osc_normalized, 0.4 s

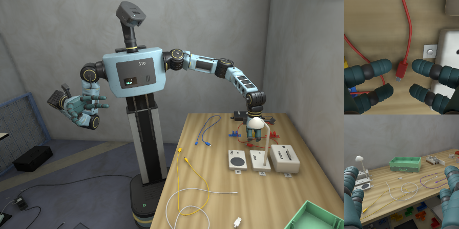R 461 -207 341, 73 68 -6, 67 -73 -11, 112, tips 19 -66 131, 19 66 131, -19 66 131, -19 -66 131. L 478 481 32, 6 -4 -100, 88 -47 7, 21, tips 19 19 109, 19 -19 109, -19 -18 109, -19 18 109. Base. Camera 1203 -48 617, -89 17 -43, 24 96 -11

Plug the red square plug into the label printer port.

[0.000, 0.000, 0.000, 0.000, 0.000, 0.000, -1.00, 0.000, 0.000, 0.000, 0.000, 0.000, 0.000, 0.000, 0.000, 0.000, 0.000, 0.000, 0.000, 0.109, 0.069, -0.135, -0.063, -0.101, -0.248, 0.63, 0.000, 0.000, 0.000, 0.000, 0.000, 0.000, 0.000, 0.000, 0.000, 0.000, 0.000, 0.000, 0.000, 0.000, 0.000]
